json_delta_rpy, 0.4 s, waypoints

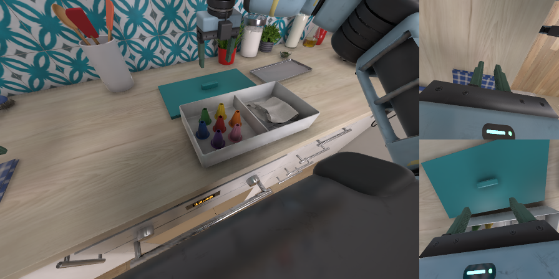R 642 -247 1039, 14 0 -99, 2 -100 0, 86. L 462 255 1037, 0 1 -100, -100 1 0, 24. Base. Head -24 52. Camera 204 -31 1236, 57 -25 -78, -41 -91 0

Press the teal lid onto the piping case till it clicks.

{"right": {"position": {"x": 23.7, "y": -0.1, "z": -38.7}}, "left": {"rotation": {"roll": 0.0, "pitch": 0.1, "yaw": 0.0}}, "base": {"forward": 0.0, "left": -0.2, "turn_left": 0.0}, "head": {"pan": 0.1, "tilt": 0.0}}
